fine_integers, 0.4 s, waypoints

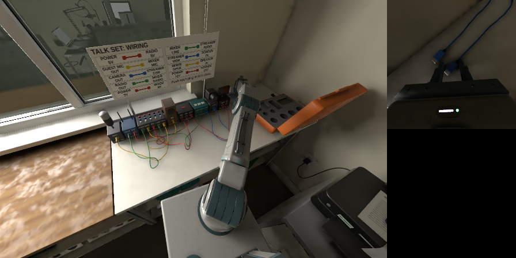R 751 -484 16, 51 -30 -81, -50 -87 0, 36. Base. Camera -3 126 639, 62 -21 -75, -32 -95 0
75083,-48437,1559,27440,-7353,9006,3648,0,0,0

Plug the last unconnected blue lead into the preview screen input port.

75083,-48437,1559,27433,-7345,9054,0,-22,-7,-7
